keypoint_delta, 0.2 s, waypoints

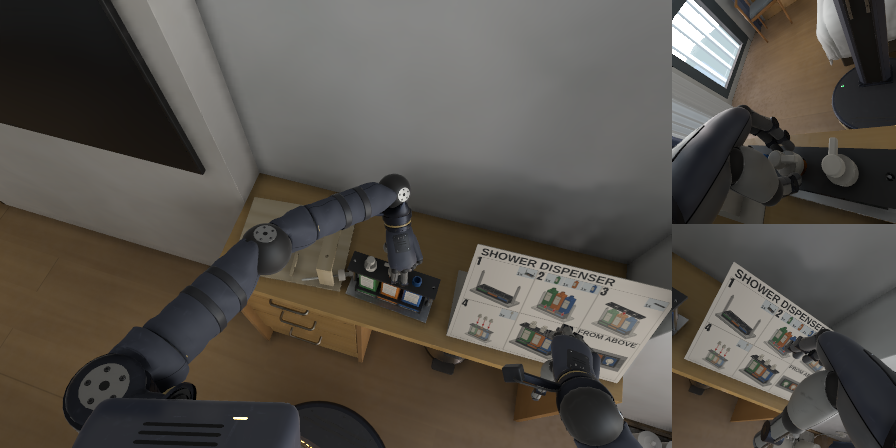R 334 852 144, 0 100 0, 42 0 91, 96, tips 15 -12 123, 21 106 124, 4 106 125, -13 107 122, -28 104 102. L 85 1004 392, 0 100 0, -20 0 98, 26, tips 15 -25 124, 24 -65 125, 6 -67 125, -10 -43 56, -22 -42 51. Base. Camera 1995, -5 89 46, 100 6 0

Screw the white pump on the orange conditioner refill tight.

R500500500 L500502500500499505502499494t499503500i499496500m500497500r500500500l501501501 B500500500
